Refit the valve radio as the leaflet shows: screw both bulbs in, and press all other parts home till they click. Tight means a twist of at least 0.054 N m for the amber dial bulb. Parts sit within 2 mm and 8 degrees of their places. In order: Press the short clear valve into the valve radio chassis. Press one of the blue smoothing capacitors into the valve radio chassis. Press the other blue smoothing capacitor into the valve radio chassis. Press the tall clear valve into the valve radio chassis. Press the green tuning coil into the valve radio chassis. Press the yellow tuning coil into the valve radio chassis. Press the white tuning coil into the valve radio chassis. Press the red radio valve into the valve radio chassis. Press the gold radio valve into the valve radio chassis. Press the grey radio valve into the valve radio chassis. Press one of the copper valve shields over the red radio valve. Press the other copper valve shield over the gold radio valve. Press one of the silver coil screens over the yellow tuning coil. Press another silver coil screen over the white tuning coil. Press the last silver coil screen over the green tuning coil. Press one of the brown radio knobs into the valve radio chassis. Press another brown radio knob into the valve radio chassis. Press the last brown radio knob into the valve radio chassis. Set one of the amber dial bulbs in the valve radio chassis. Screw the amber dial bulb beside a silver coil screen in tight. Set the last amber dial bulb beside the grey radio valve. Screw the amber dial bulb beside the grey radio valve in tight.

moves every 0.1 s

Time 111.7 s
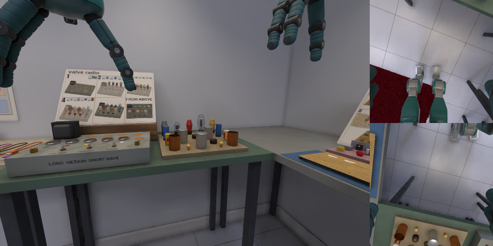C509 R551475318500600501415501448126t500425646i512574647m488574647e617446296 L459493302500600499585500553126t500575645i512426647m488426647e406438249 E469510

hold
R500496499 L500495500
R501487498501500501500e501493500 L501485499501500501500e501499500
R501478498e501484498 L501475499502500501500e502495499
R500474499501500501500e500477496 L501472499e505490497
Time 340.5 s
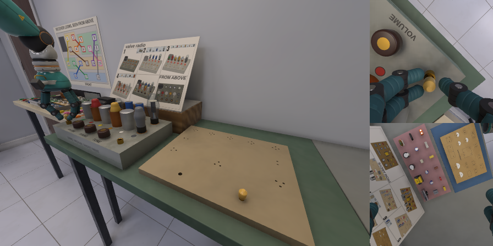C523 R596475191501600500434500575126t500425646i512574647m488574647e582441121 L392541364500600500405500468017t500518646i512483647m488483647e387437305 E549523

L501500499500446500500
L501500499500454500500
L501500499500466499500
L501500499500481499500
hold
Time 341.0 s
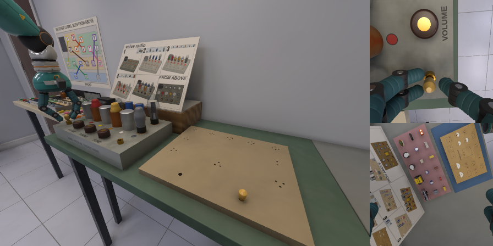C523 R596475191501600500434500575126t500425646i512574647m488574647e581441121 L392541363500600500442500418017t500518646i512483647m488483647e389435306 E549523

hold
hold
L498500500500501500500t500494500i500505500m500505500
L497500500500502500500e497503498
L498500500500503500500i500505500m500506500
L500500500500503500500t500494500i500506500m500506500
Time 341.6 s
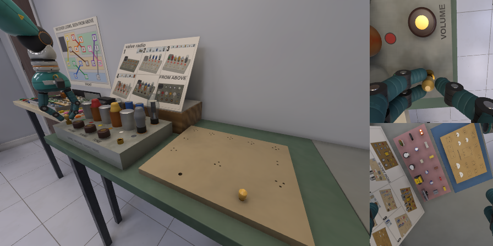C523 R596475191501600500434500575126t500425646i512574647m488574647e582441121 L392541363501600500441500420008t500512646i512487647m488487647e389436305 E549523

L499500500500503501500t500495500i500501500m500503500
L499500500500505501500t500499499i500502499m500502499
L499500500500515500500t500495497i500506497m500505497
L499500500500527500500t500491495i500511496m500509496
L499500501500540500500t500487494i500512495m500511495
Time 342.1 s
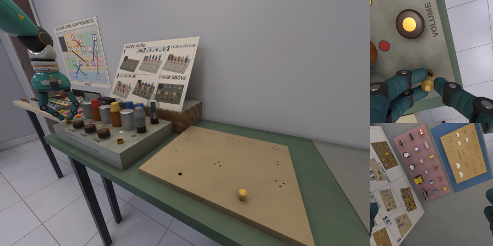C523 R596475191501600500434500575126t500425646i512574647m488574647e582441121 L391541363500600500423500436004t500510645i512488647m488490647e388436305 E549523

L499500501500551500500m500510496e495505497
L499500501500556500500
L500499501500557501500
L500499501501557501500t500489495e496505497
L500500501501556500500
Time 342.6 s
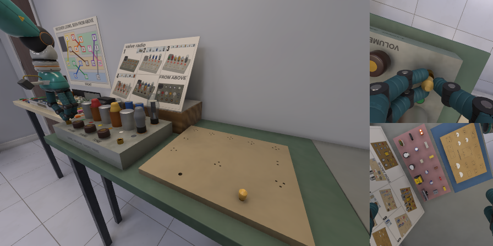C523 R596475191501600500434500575126t500425646i512574647m488574647e582441121 L391541364500600500403500523003t500509645i512488647m488490646e386439304 E549523

L501500501500556500500
L501499500500556501500e496505498
L501500500500557501500
L501500500500556500500
L501500499501557500500e495505497
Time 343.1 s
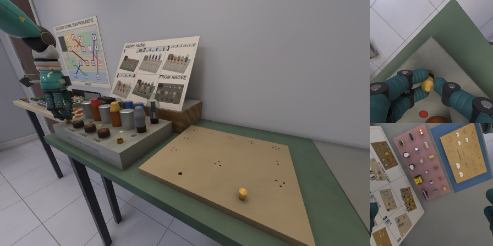C523 R596474191501600500434500575126t500425646i512574647m488574647e582441121 L392541365500600500484500599003t500509645i512489646m488491646e385441303 E549523

L501500499501556501500
L501500499500556501500
L500500499500557501500e496506496
L500500498500557500500
L500500498501556500500
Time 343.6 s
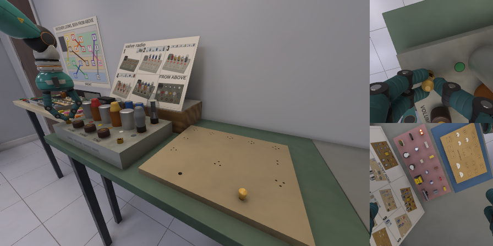C523 R596474191501600500434500575126t500425646i512574647m488574647e582441121 L393541365500600500579500561003t500510645i512489646m488491646e383443302 E549523

L499500498501556500500e495505495
L499500498500556501500
L499500498500556501500e495505496
L499500498500557500500
L498500499500556500500
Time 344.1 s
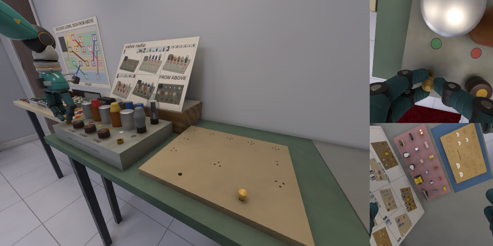C523 R596475191501600500434500575126t500425646i512574647m488574647e581441121 L393542364500600500591500459003t500510645i512489646m488491646e380447299 E549523

L498500499501556500500e496506495
L498500499501556500500
L498500499500555501500e496507496
L498500499500546501500
L499500500500533500500
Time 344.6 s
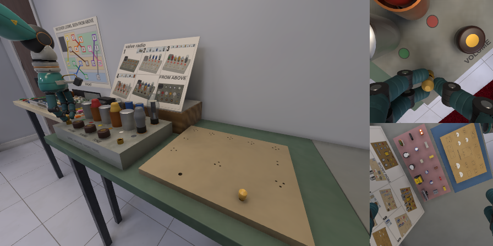C523 R596475191501600500434500575126t500425646i512574647m488574647e582441121 L392542363500600500514500401002t500510645i512489646m488491646e378449297 E549523

L499500500500518500500
L500500500500507500500
hold
hold
L500500500500499500500t500491496i500508497m500506498
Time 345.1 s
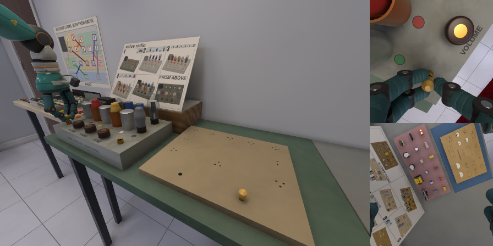C523 R596475191501600500434500575126t500425646i512574647m488574647e582441121 L392542363500600500498500400002t500510645i512489646m488491646e378449298 E549523

L500500500500498500500t500497499i500503499m500502499
L500500500500497500500t500501500i500499500m500499500
L500500500500496500500t500502500i500498500m500498500
L500500500500486500500t500503500i500497500m500497500
L501500500500473499500t500504500i500496500m500496500e500499500
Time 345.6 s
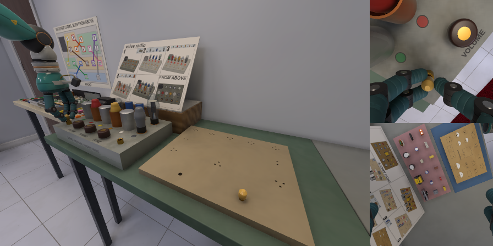C523 R596475191501600500434500575126t500425646i512574647m488574647e582441121 L392542363500600500510500400007t500512645i512487647m488489646e379449298 E549523

L501500500500459499500t500506500i500495500m500494500
L501500501500448500500i500495500m500494500e503496502
L502500501499444500500t500503500i500498500m500497500
L502500501500443499500i500501500e503496503
L501499502500444500500
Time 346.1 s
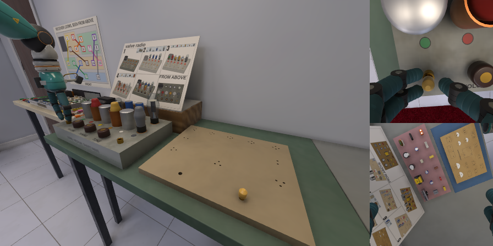C523 R596474191501600500434500575126t500425646i512574647m488574647e582441121 L393541363500600500586500450018t500517645i512482647m488483646e380446299 E549523

L500500502500444500500e503495504
L500500502500443500500
L500500502500443499500
L500500502500444499500e504497504
L499500502499444500500
